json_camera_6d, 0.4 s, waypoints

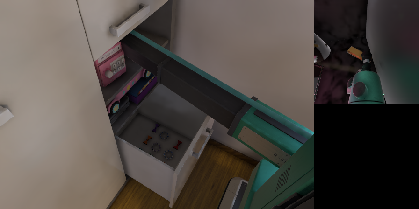R -380 -184 911, -65 76 -4, -75 -64 18, 40. Camera 612, 0 -63 -77
{"arm": {"position": [-0.380, -0.184, 0.911], "rotation": [-0.113, -0.146, -0.983, -0.748, -0.638, 0.180], "gripper": 0.040}}

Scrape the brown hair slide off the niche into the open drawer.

{"arm": {"position": [-0.380, -0.180, 0.917], "rotation": [-0.113, -0.146, -0.983, -0.749, -0.638, 0.180], "gripper": 0.040}}
